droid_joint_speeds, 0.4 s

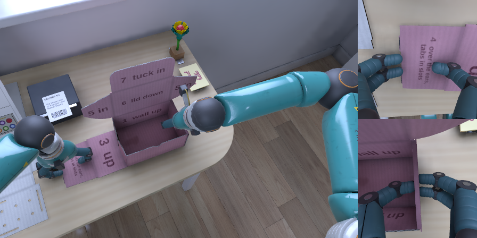R joints 114 61 -77 120 -115 83 -2, 541 -102 60, 44 0 -90, -1 -100 0, 2, tips 0 -10 128, 12 8 130, -12 8 129. L joints 101 71 -70 101 -90 81 -36, 538 222 1, 1 -6 -100, 1 -100 6, 44, tips 0 31 130, 12 -30 130, -12 -30 130. Torso joints 319. Base. Camera 238 109 746, 39 -27 -88, -40 -91 11

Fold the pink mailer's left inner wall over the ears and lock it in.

[0.00, 0.00, 0.00, 0.00, 0.00, 0.00, 0.00, 1.00, 0.000, 0.000, 0.000, 0.000, 0.000, 0.000, 0.000, 0.000, 0.000, 0.00, -0.01, 0.01, 0.00, 0.00, 0.01, 0.00, 0.65, 0.000, 0.000, 0.000, 0.000, 0.000, 0.000, 0.000, 0.000, 0.000, 0.000, 0.000, 0.000, 0.000]
